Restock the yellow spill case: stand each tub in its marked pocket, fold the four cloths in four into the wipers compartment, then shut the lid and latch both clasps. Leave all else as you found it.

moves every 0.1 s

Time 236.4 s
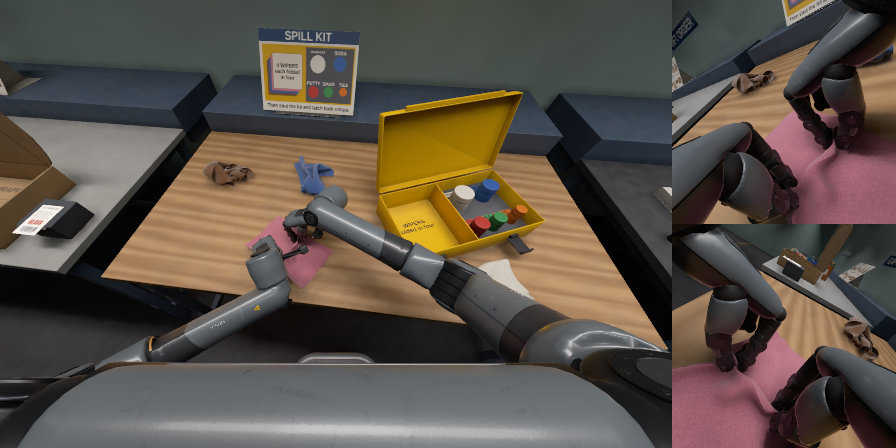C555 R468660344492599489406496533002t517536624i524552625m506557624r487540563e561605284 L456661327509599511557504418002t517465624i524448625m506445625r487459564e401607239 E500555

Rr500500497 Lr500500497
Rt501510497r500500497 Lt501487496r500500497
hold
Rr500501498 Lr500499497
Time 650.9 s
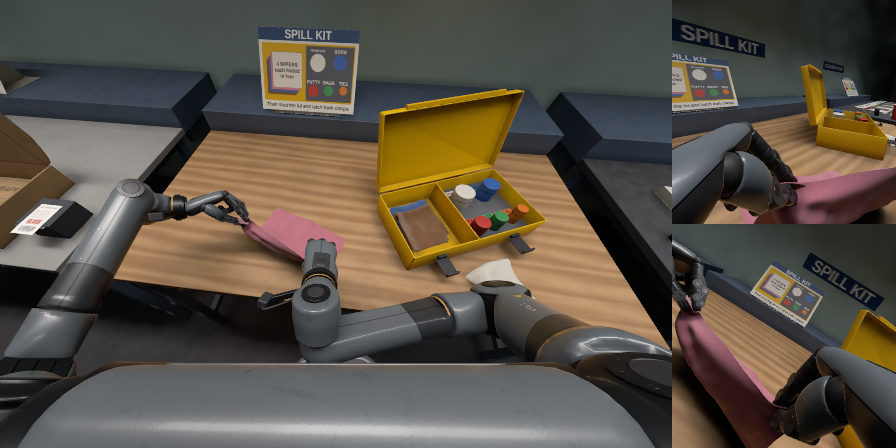C555 R487628307489595529511472595000t517538624i524551625m506549625r486543556e578608274 L435628339569569479450525417000t516461625i524447626m506448626r486457556e391598242 E500555

R491515486497500500500 L491515485
R494512489497500500500e494503498 L493512489501500500500
R496508492 L495508492
R498504496 L498504496
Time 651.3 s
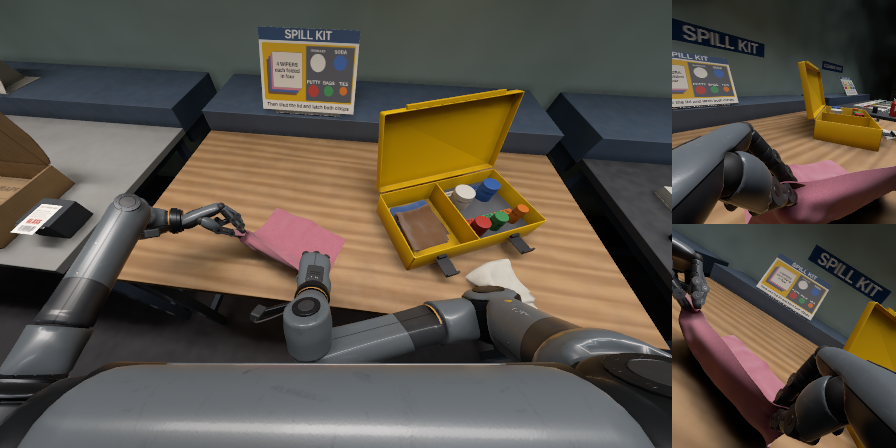C555 R484634302489596525512476596000t517538624i524551625m506549625r486543556e575610272 L432634334569569480450526418000t516461625i524447626m506448626r486457556e392599237 E500555

hold
R500500500
hold
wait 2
R502499504499500500500 L501499504499500501500
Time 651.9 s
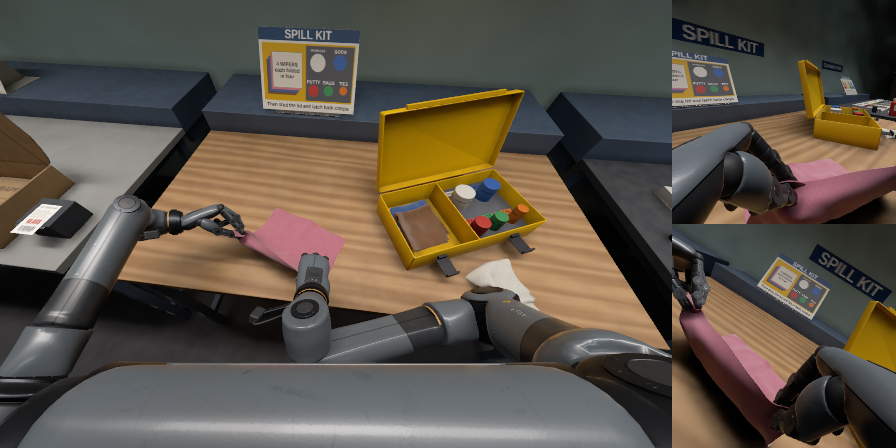C555 R484634302489596525512476596000t517538624i524551625m506549625r486543556e575610272 L432634333569569480450526418000t516461625i524447626m506448626r486457556e392599237 E500555

R505497510497500500500 L503498508498500502500
R508496516495500500500 L506497514497500503500
R509496520494501501500 L508496518496500504500
R510496523493501501500 L508495520495500505500
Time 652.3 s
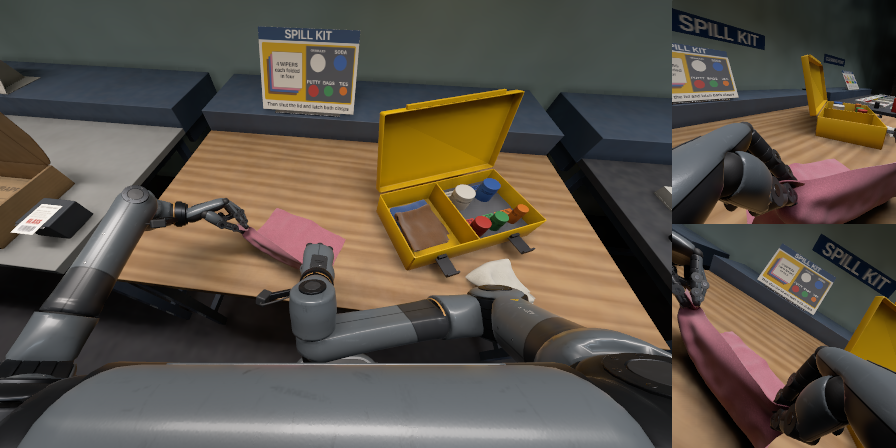C555 R486633308489598519512482598000t517538624i524551625m506549625r486543556e578609273 L434633339566571477449521417000t516461625i524447626m506448626r486457556e391598243 E500555

R511496524493501501500 L509495521495499505500
R511496524493500501500e509493506 L509497522495499506500
R511499524492501501500e509492506 L509499522495500506500
R511503524492501501500e507494504 L509503521494500505500
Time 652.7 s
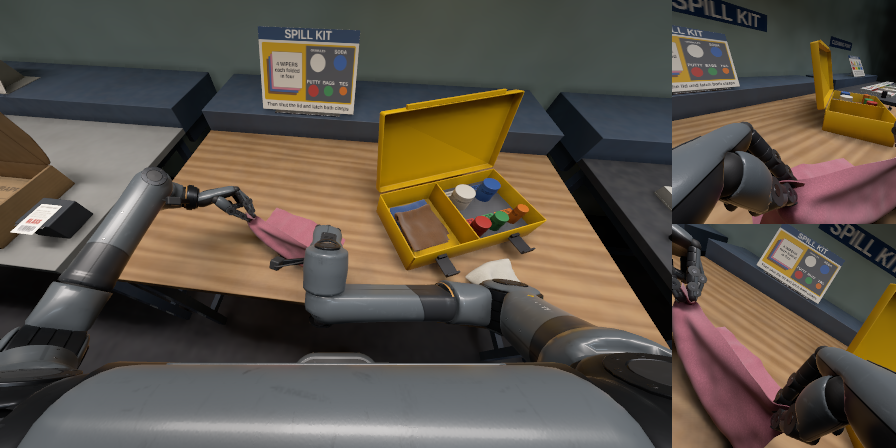C555 R490631317487599509513492599000t517538624i524551625m506549625r486543556e581606275 L437632347561574472448511415000t516461625i524447626m506448626r486457556e392595254 E500555

R510508523493501501500e506496502 L509508520494500505500
R509511522493501501500e505497502 L508511519495500506500
R509513521493502501500 L508512519495499506500
R509515520493502501500 L507513518495499505500
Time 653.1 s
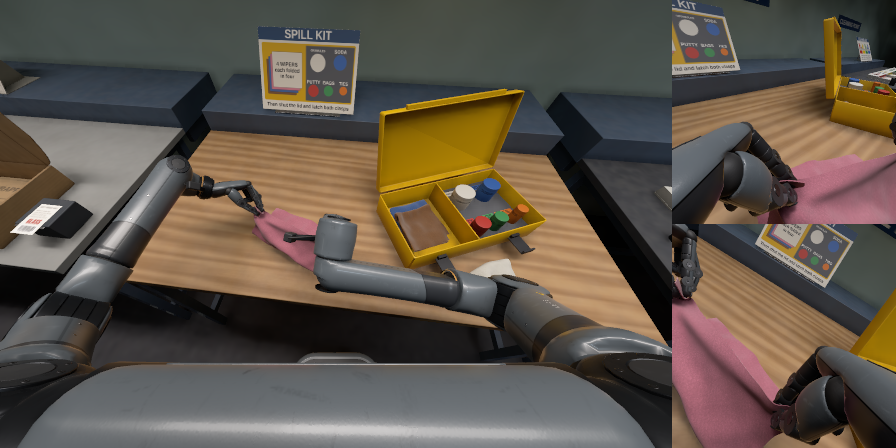C555 R495636327486599497515505599000t517539624i524551625m506549625r486543556e583605276 L441636356555575464448498415000t516461625i524447626m506448626r486457556e396594265 E500555

R509516520493502501500 L507514517495499505500
R508517519493502501500 L507516516495499505500
R507518516494502501500t502519493 L506517514495499505500
R506517513495502501500 L505516511495498504500
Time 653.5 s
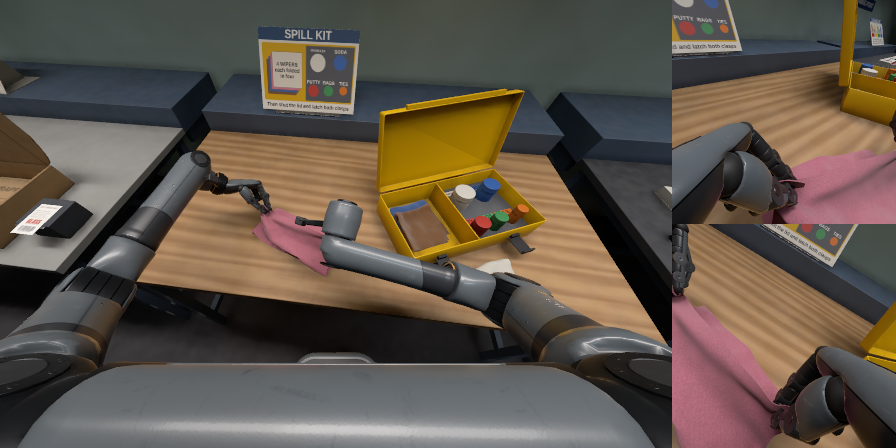C555 R498643335484598487518516597000t517539624i524551625m506549625r486543556e583604276 L444643363550576459449487415000t516461625i524447626m506448626r486457556e402593274 E500555

R506516510496502501500 L504514509496498503500
R505514508497502501500 L503512507497498502500
R504513507497501501500 L503512506497499502500
R504513507497501501500e500498503 L503512507497499502500
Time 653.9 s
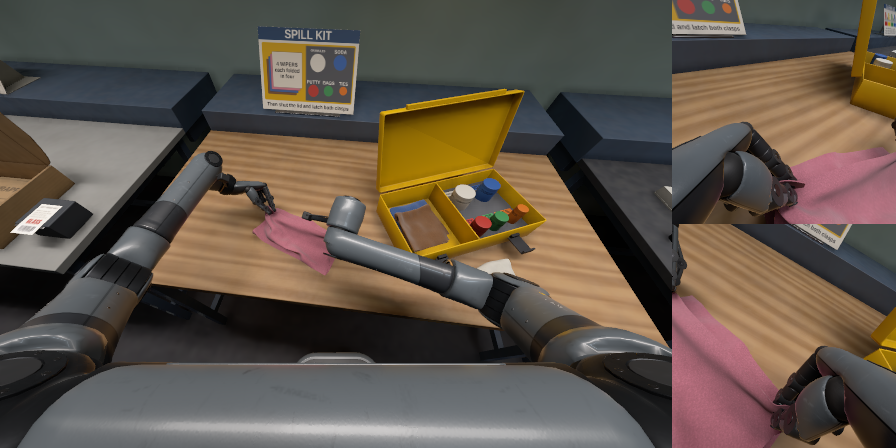C555 R500649339482597482520522596000t517539624i524552625m506549625r486543556e582605277 L445649366549575455452481415000t516461625i524447626m506448626r486457556e407593280 E500555

R504513508498502500500 L504512507497498502500
R505513508498502500500 L503511507497498503500
R504512507497501501500 L503511506497499503500
R504510506497501501500 L502510505497499502500
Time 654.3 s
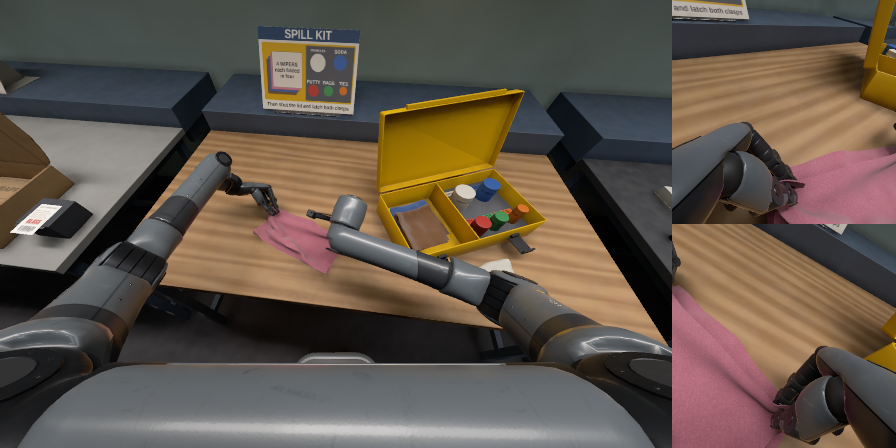C555 R501655342481596478522526594000t517539624i524552625m506549625r486543556e581604277 L447654369548574453454475415000t516461625i524447626m506448626r486457556e412592285 E500555

R503508505498501500500 L502507504498499501500
R502504503499501500500 L501504502
R500501501
hold
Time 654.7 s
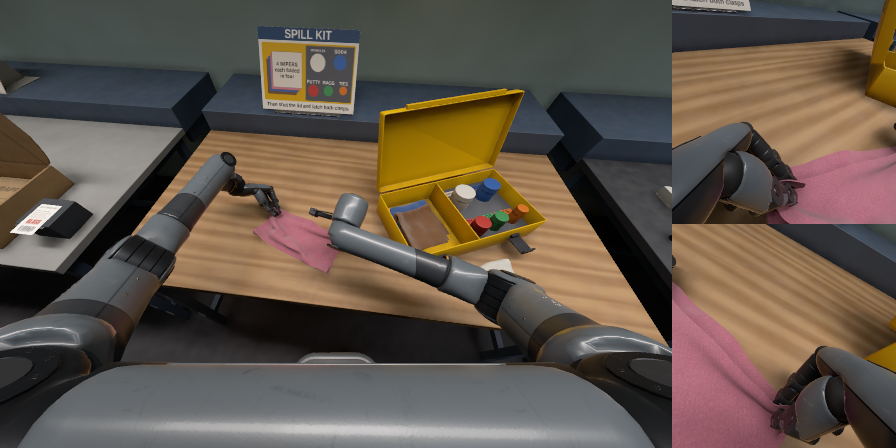C555 R502657344480595476523528593000t517539624i524552625m506549625r486543556e580604278 L447657370547574452455473415000t516461625i524447626m506448626r486457556e415591287 E500555

hold
hold
R502500501 L501500502
R503500502 L502500504
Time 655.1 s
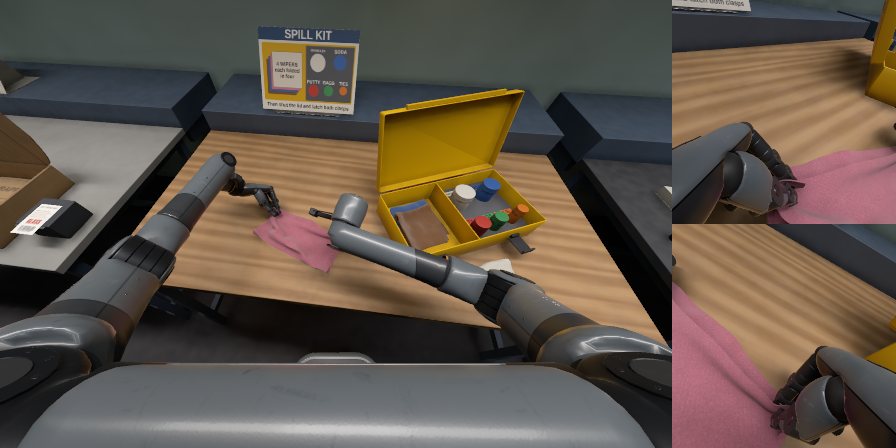C555 R502657344480595476523528593000t517539624i524552625m506549625r486543556e581604278 L447657370547574452455473415000t516461625i524447626m506448626r486457556e415591288 E500555

R504500503 L503500505
R505500503 L502500505
R505500503 L502500504
R504501502 L502500503
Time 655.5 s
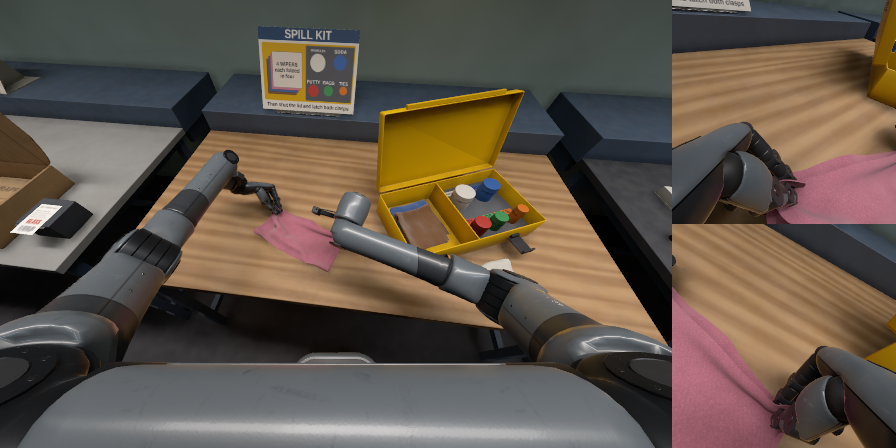C555 R504657345480595476523528593000t517539624i524552625m506549625r486543556e581604278 L449657372547574452455473415000t516461625i524447626m506448626r486457556e417590290 E500555

hold
R501500500 L500499501
hold
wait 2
R501500501t501516494i499490496m500493495r500500501 L500500501t502481493i499511496m500509495r500500501
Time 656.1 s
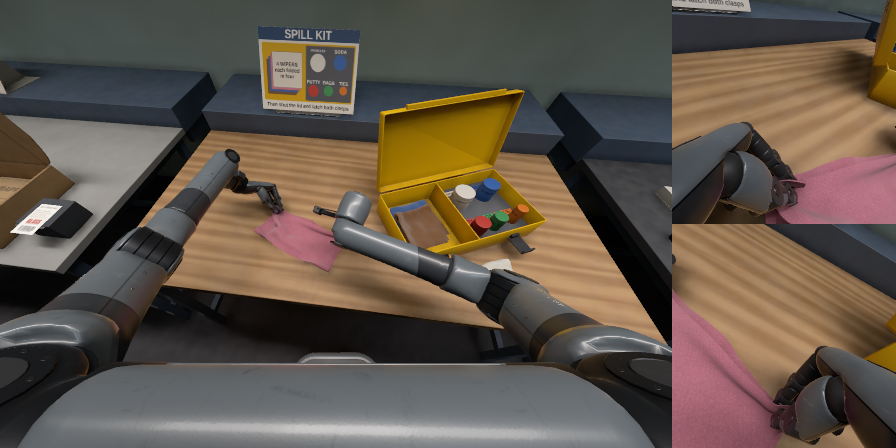C555 R504657346480595476523528593000t517539624i524552625m506549625r486543556e581604278 L449657372547574452455473415000t516461625i524447626m506448626r486457556e418589291 E500555

R501499501t500504497i500501499m500503498r500499505 L501499502t501494497i500500499m500499498r500501504
R501499501t500491500i501512500m500515500r500497507 L501499502t500509498i501488500m500488498r500503507
R501499501t500486500i501516500m500518500r500499505 L501499502t501514499i501485500m500485499r500501506
R501499501t500485500i501515499m500515500r500500506 Lt500515500i501485499m500486500r500500506
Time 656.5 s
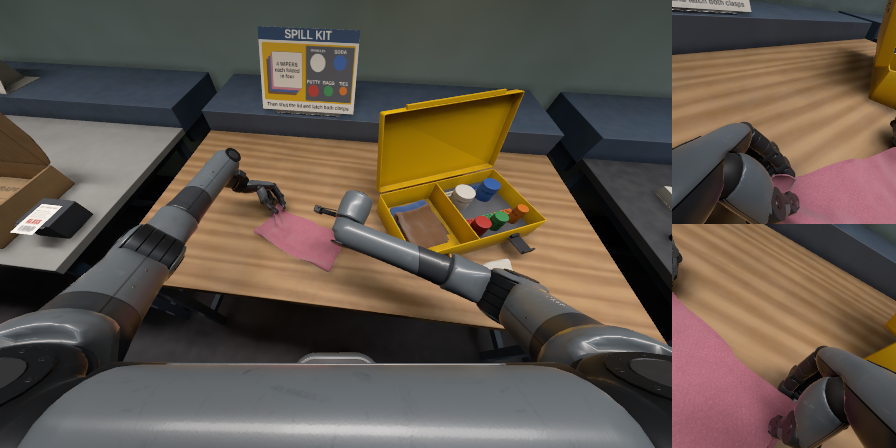C555 R505657346480595476523528593019t517530623i525565625m506565625r487541563e582604278 L449656373547574452455473415019t517470623i525435626m506435624r487459563e419589292 E500555

R501498501t500492500i501507499m500507500r500500504 L501498502t500508500i501493499m500494500r500500504
R501498502i500502500m500502500 L501498503
R501498502 L501496504
R502497504 L500496505
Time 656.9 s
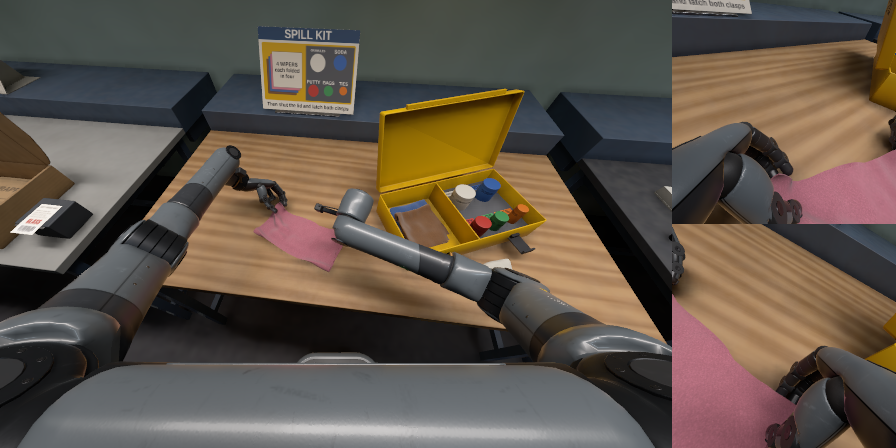C555 R505656347480595476523528593028t517524623i526569625m506569625r487540566e582603278 L449655375547574452455473415027t517475623i526431625m506431624r487460566e420587293 E500555

R504495506 L500494507
R504494507 L500492508500499500500
R504493507501499500500 L499492507
R503493505501497501500 L497492504500498501500
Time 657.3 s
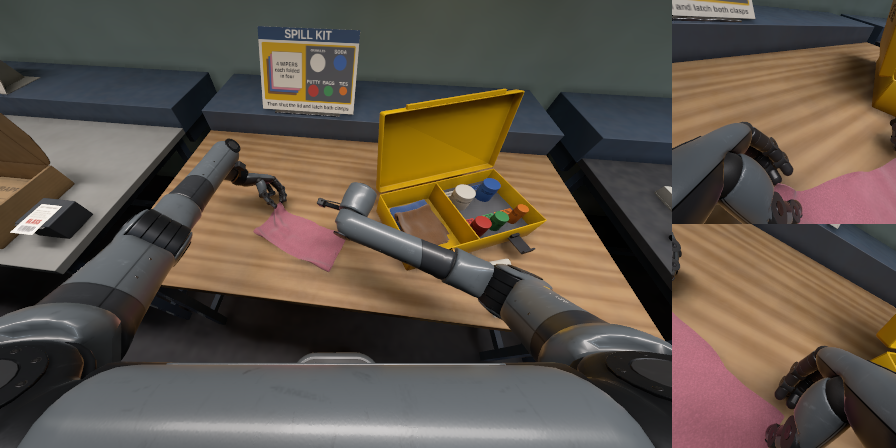C555 R507654350480595477522527594028t517524623i526569625m506569625r487540566e582602279 L449652378548574452456473414027t517475623i526431625m506431624r487460567e422584296 E500555

R501492503501496501500 L496492500501496502500
R499490501501495501500 L495491495501494503500
R499488500501493501500 L495489491501493503500
R499486501501490502500 L493487489501491504500e468509471
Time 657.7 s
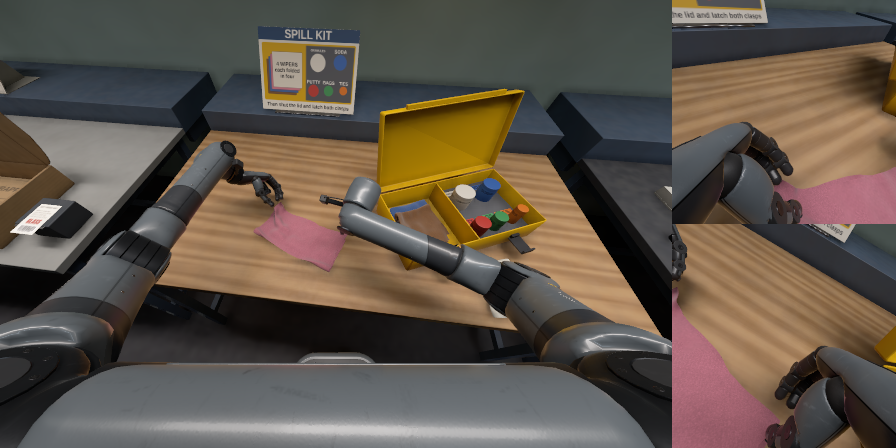C555 R507650351481595476514526595028t517524623i526569625m506569625r487540566e584601280 L448649376548576457464472411027t517475623i526431625m506431624r487460567e413589288 E500555

R499483501502489502500 L492485487502489504500e467506469
R499482501502488502500 L492483486502488504500
R498482501502488503500 L492482486502488504500
R499482502502488503500e510490505 L493483486501488504500
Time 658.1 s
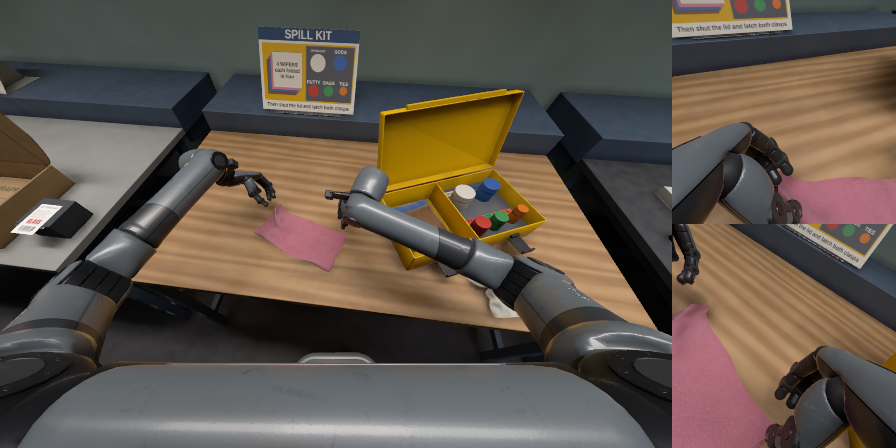C555 R506642351482595476494523597028t517524623i526569625m506569625r487540566e588598281 L444641370550581469484474405027t517475623i526431625m506431624r487460567e400591275 E500555

R499482502502487503500e510489505 L493483486501488504500
R499482501502488502500 L493483487502489505500
R498482501502488502500 L492483487502489505500
R499482501502488503500 L492483486501488504500
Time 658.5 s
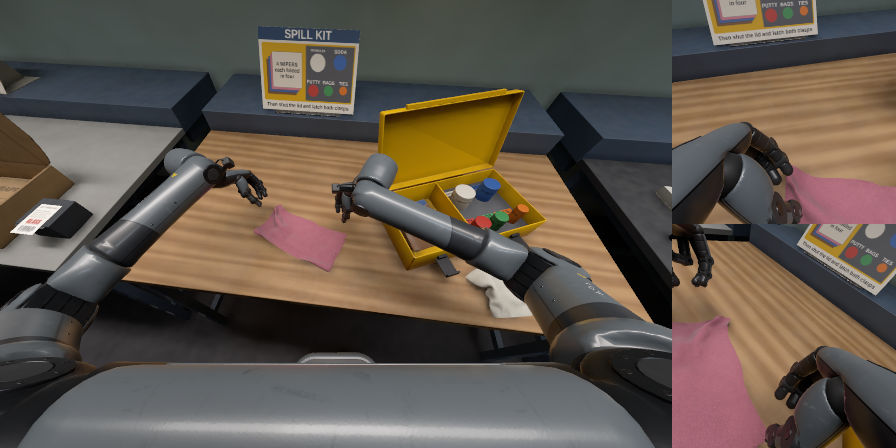C555 R506635352483596476478520595028t517524623i526569625m506569625r487540566e591593283 L441634366549585479500475403027t517475623i526431625m506431624r487460567e392589265 E500555

R498482501502488503500 L493483487501489504500
R499485501501490502500 L494485489502490504500
R499487502501492502500 L495488491501492503500
R499491501501494501500 L497492494501494502500
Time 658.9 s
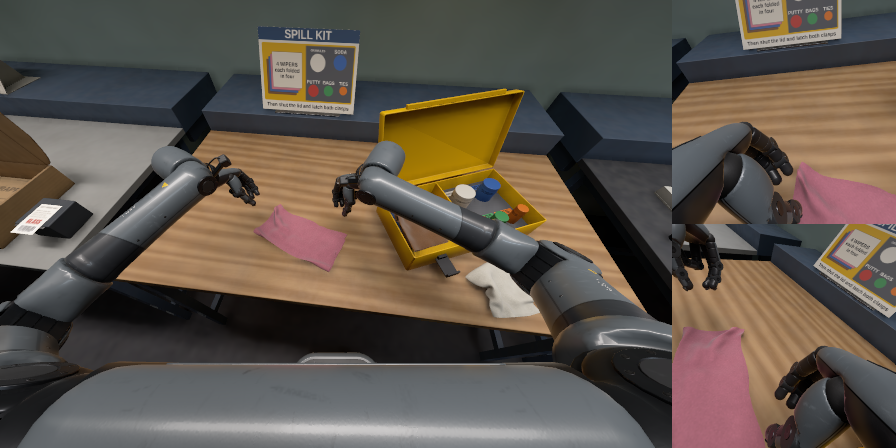C555 R505628352483596476463517591028t517524623i526569625m506569625r487540566e593590285 L438628361547588488516478404027t517475623i526431625m506431624r487460567e388588258 E500555

R500494500501496501500 L497495496500496502500
R500497500500498501500 L499498497
L500499499500500500500
hold
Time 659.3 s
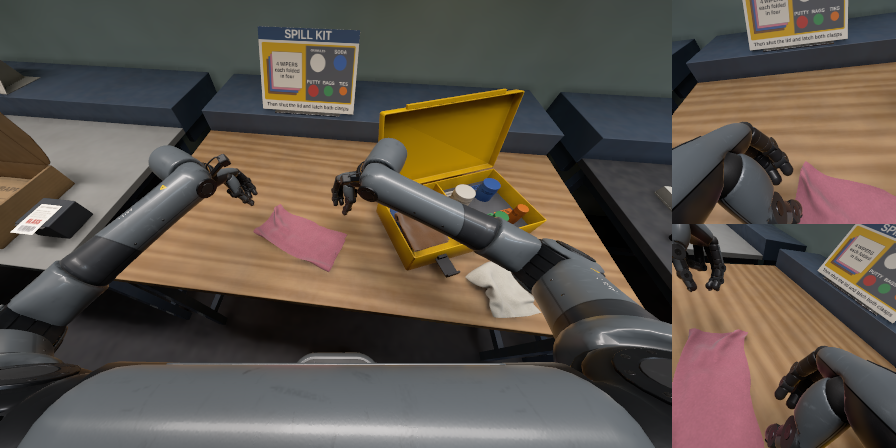C555 R505626352483595475459516590028t517524623i526569625m506569625r487540566e594589285 L437626360546588490520479404027t517475623i526431625m506431624r487460567e387587256 E500555

hold
R498501500500498500500t500498500i500502500m500503500 L502501498500498501500t500503500i500497500m500497500
R496503500501496500500t500492500i501508500m500508500 L505502496500497502500t500509500i501492500m500491500
R494504501502494501500t500488500i501512500m500512500 L508505493501495503500t500512500i501489500m500488500
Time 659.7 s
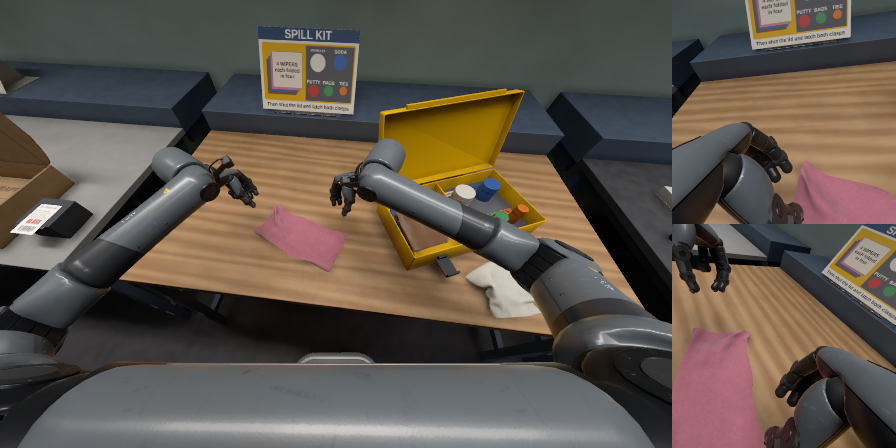C555 R504627352484596476455515588038t517520623i526574625m506574625r487540566e593589285 L439627359544589491524479405039t517481623i526425625m506425624r487460567e387588256 E500555

R491505501502492501500i501509500m500509500 L510507491501492503500
R488507501502490501500 L512507489501490504500
R487508501502488502500 L514508487501489506500
R487508502503488502500 L516509487502488506500
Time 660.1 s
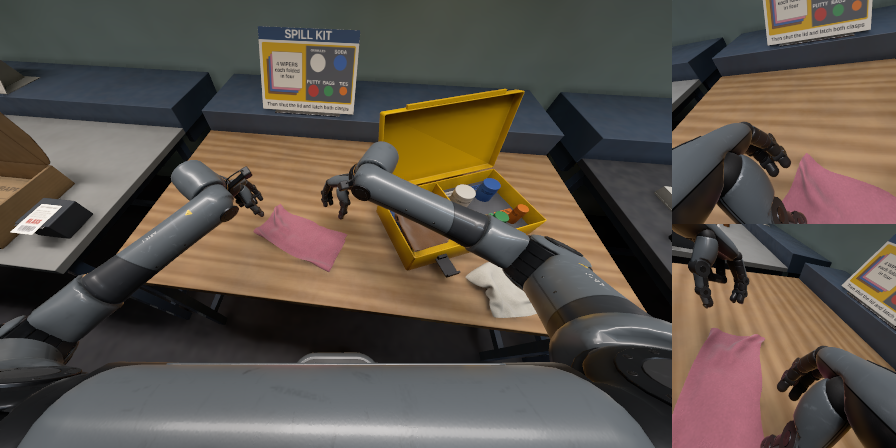C555 R499630353486596476441511580052t517512623i527581625m506581625r487540566e591590287 L444631354538592499539483410052t517487623i527419625m506419624r487460567e389592253 E500555

R486508502503488502500 L516509487502488505500
R486508501503487502500 L516509487502488505500
R487508502503487502500 L516509487501489506500
R486509502503488503500 L516510487501489506500
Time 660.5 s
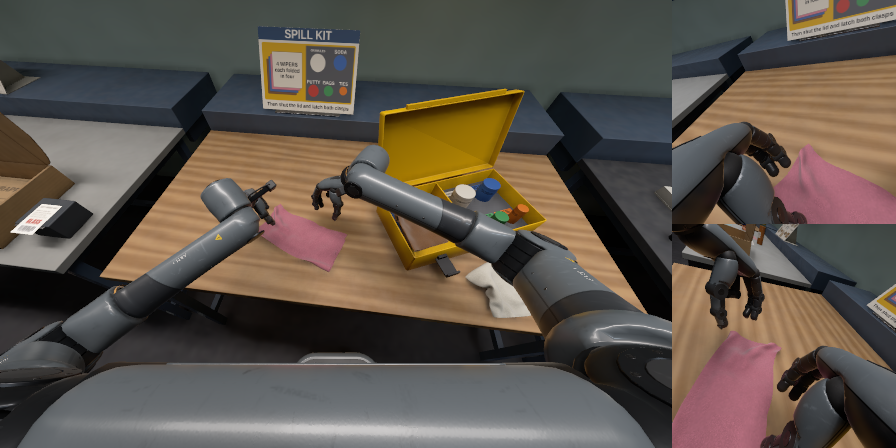C555 R493634354488597478427506568052t517512623i527581625m506581625r487540566e586590290 L451635349530595508555489417052t517488623i527419625m506419624r487460567e394598252 E500555

R486509502503488502500 L516509487501488506500
R486508501503488502500 L516509486501488506500
R487508501503488502500 L516509487502489505500
R486509502503487502500 L517512487502489505500
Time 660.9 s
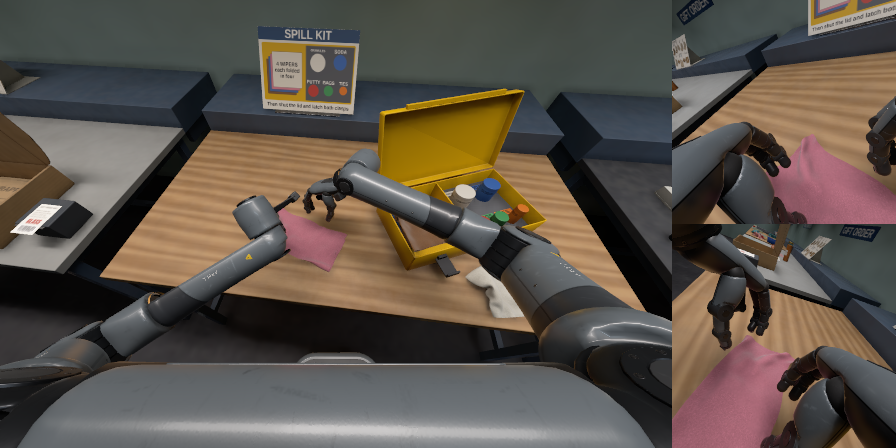C555 R487638355489597480415501553052t517512623i527581625m506581625r487540566e581590292 L457639343520597515570496428052t517488623i527419625m506419624r487460567e401604254 E500555

R486510503502487502500 L517514487501489505500
R486516503502489502500 L516518489501490505500e518511505
R486521504502491502500 L514522490501492504500e516509504
R489522505502494501500 L511521493500495503500
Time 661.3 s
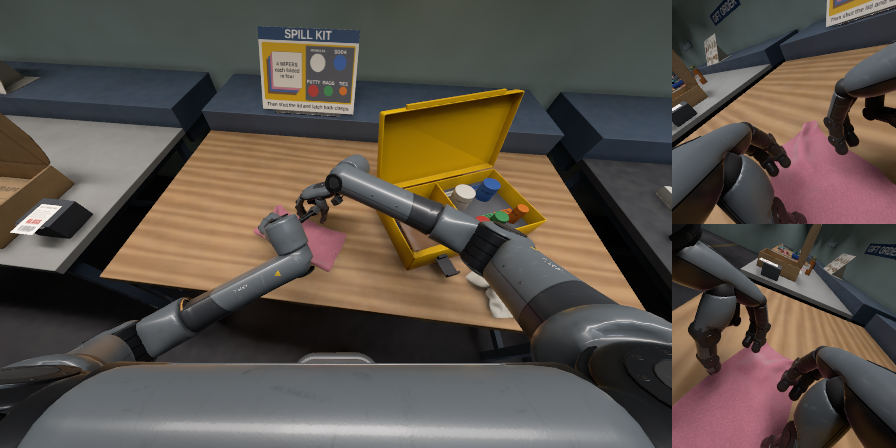C555 R481646356489598481408498539052t517512623i527581625m506581625r487540566e573590295 L464647338511598519579502438052t517488623i527419625m506419624r487460567e409609255 E500555

R492519505501496500500 L508518495500497501500
R493516504501497500500 L506516496500498501500
R494515503501498501500 L506516496500498501500
R496515502 L505515497
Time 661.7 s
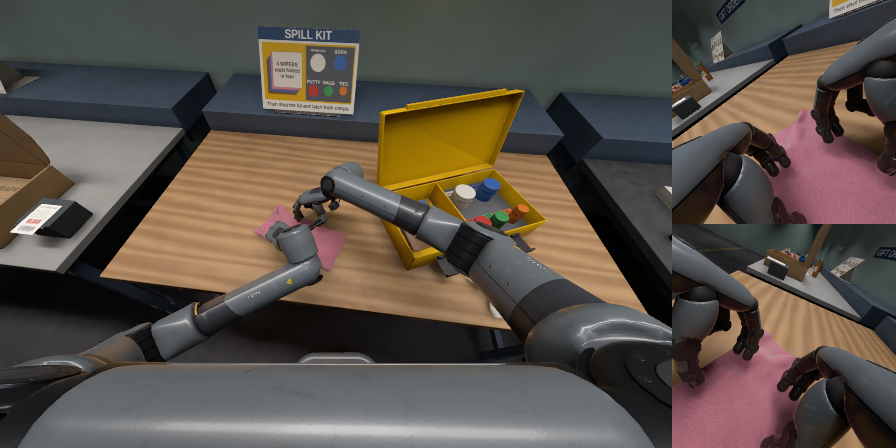C555 R478652358490598482407497536052t517512623i527581625m506581625r487540566e567591296 L466653337509598519581504441052t517488623i527419625m506419624r487460567e413612255 E500555

R498515502501499500500 L503514498500499500500
R499512501 L501511499
R499509500 L500508500
R500507500500500500500 L500507500
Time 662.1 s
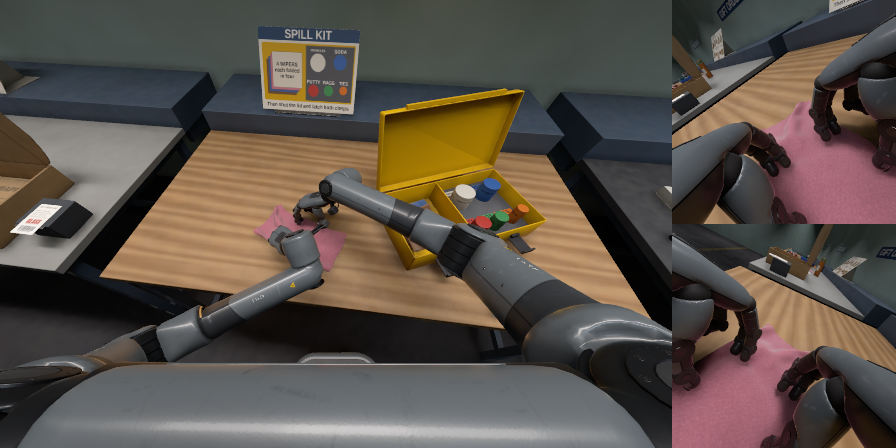C555 R478658359490598482406497535052t517512623i527581625m506581625r487540566e563592295 L467659337509598519581504442052t517488623i527419625m506419624r487460567e414613254 E500555

R500506500 L500506500
L500504500
R501503500
Rt500501500
hold
Rt500505501i500497500m500498501 Lt500497500i500503500m500503500
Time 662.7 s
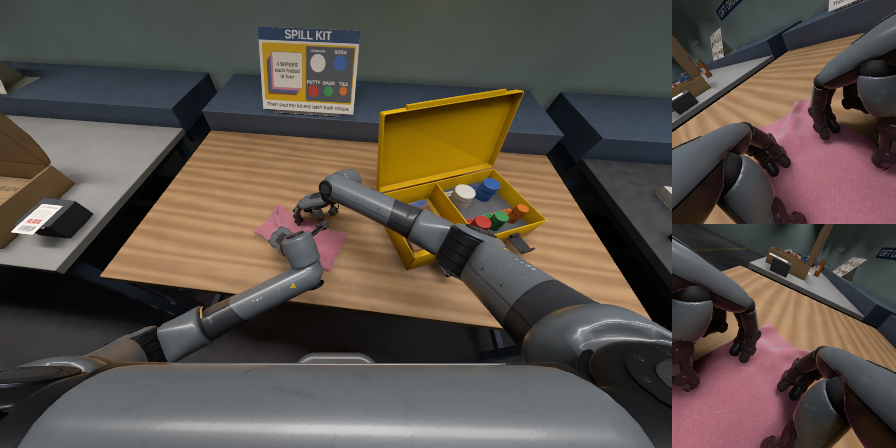C555 R477658359490598482406496534052t517512623i527581625m506581624r487540566e563592296 L467660337509598519581504442052t517487623i527419625m506419624r487460567e414613254 E500555

Rt500506500i500495499m500495500 Lt500495500i500505500m500505500
Ri500495500
Rt500504500i500495500m500495500 Lt500495500i500505500m500505500
Rt500504500i500496500m500495500 Li500505500m500505500
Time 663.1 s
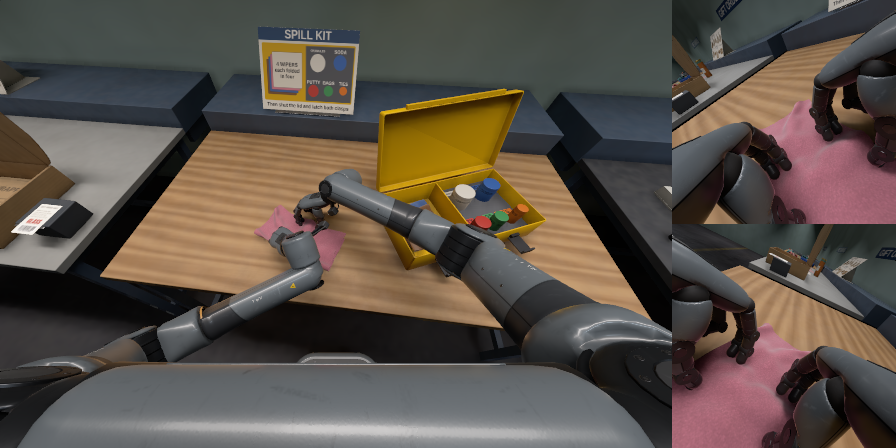C555 R477658359490598483406496535044t517516624i526576625m506577624r487540566e562592296 L467660337510598519581504442044t517484623i526424625m506423624r487460567e414613254 E500555

Ri500495500 Lt500496500i500505500
Rt499504500i500495500m500496500 Lt500496500i500505500m500505500
Rt499504500i500495500m500496500 Li500505500m500505500
Rt499505500i500495500m500496501 Lt500496500i500505500
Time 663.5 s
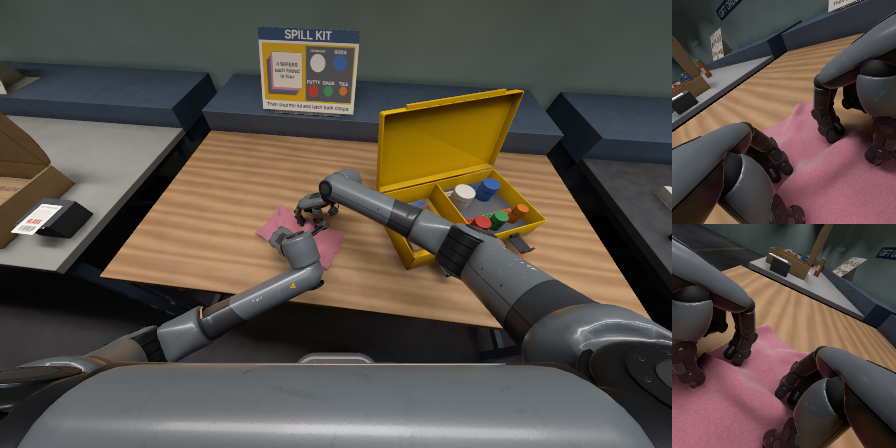C555 R477658359490598482406496535035t517519624i526569625m506572624r487540566e562592296 L467660337509598519581504442034t517481623i526431625m506429624r487460567e414613254 E500555

Rt500505500i500495500m500496501 Lt500496500i500505500m500505500
Rt500505500i500495500m500495500 Lt500496500i500505500
Rt500506500i500495500m500495500 Lt500496500i500505500m500505500
Rt500506500i500495500m500495500 Lt500496500i500505500m500505500
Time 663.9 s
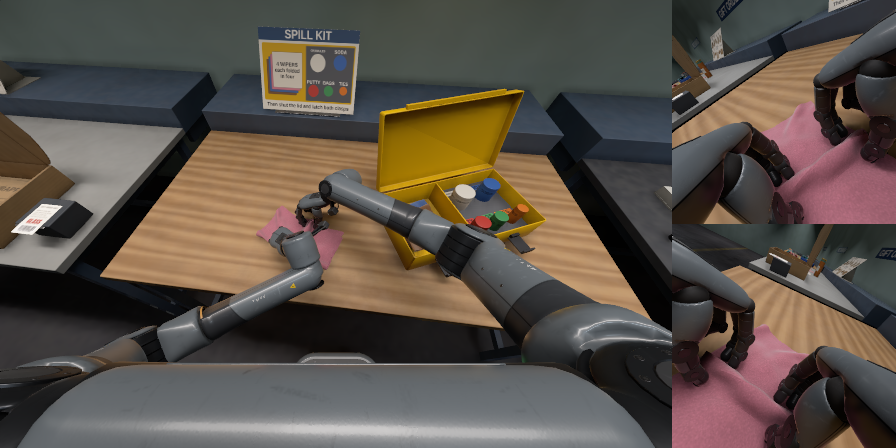C555 R477658359490598483406496534024t517525624i525563625m506568624r487540566e563592296 L467660337509598519581504442025t517477623i525437625m506434624r487460567e415613254 E500555

Rt500506500i500495500m500495500 Lt499496500i500505500
Rt500506500i499495500m500495500 Lt499495500i500505500m500505500
Rt500506500i499494500m500496501 Lt500495500i500505500m500504500
Rt500507499i499494499m500496500 Lt500495500i499505500m500505500
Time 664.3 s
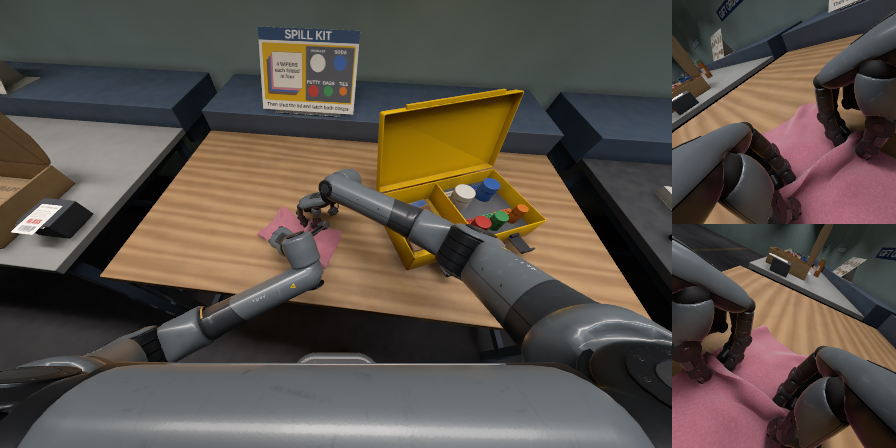C555 R477658359490598483406496534012t517531624i524557625m506562624r487540566e563592296 L467660337509598519581504442014t517472624i524443625m506439624r487460567e414613254 E500555

Rt500507499i499493499m500495500 Lt500495500i499506500m500505500
Rt500506499m500495500 Lt500494500i499506499
Rt500506500i499494500 Lt500493500i499508498m500505500
Rt500501500i499494499m500495501 Lt500497499i500504499m500505500
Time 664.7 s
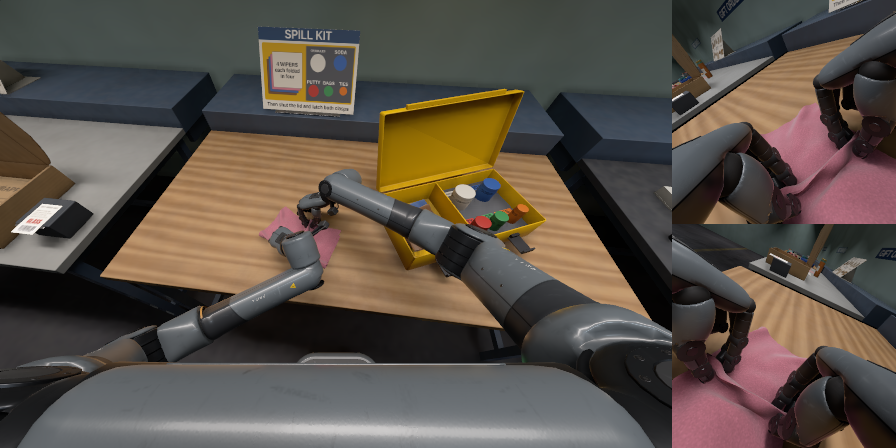C555 R477658359489598483406496534005t517534624i524553625m506557624r487540566e563592296 L467660337509598519581504442009t517470625i524446626m506443625r487460567e415613254 E500555

Ri500498499m500495500 Lm500506500
Rm500497500 Lm500506500
Rt500510498i500496499m500498499 Lm500506500
Rt501516496i500495498m500497498r500500497 Lt500494499i500505499m500501499
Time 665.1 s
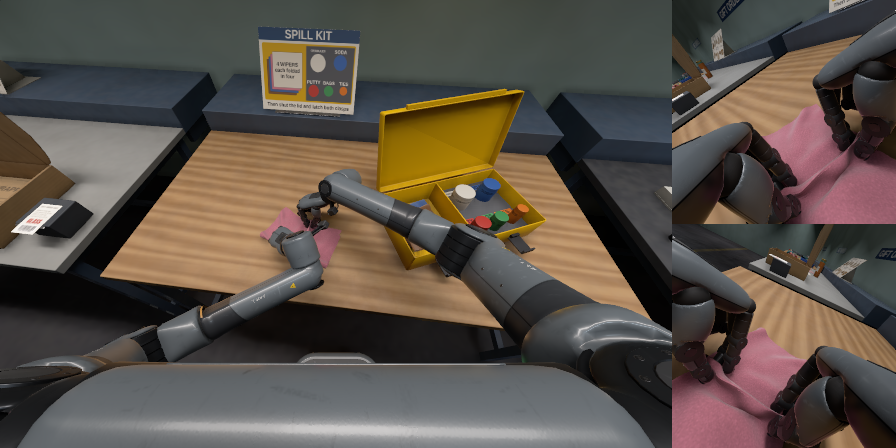C555 R477658359489598483406496534004t517532625i524550625m506555625r487540566e563592296 L467659337509598520581504442007t517471624i524446626m506449625r487460567e415613254 E500555

Rt501517496i500494498m500496498 Lt501489498i499507498m500502498r500500498
Rr500500497 Lt501486497i499509497m500503497r500500497
Rr500500497 Lm500504498r500500497
Rm500496498r500500497 Lr500500497
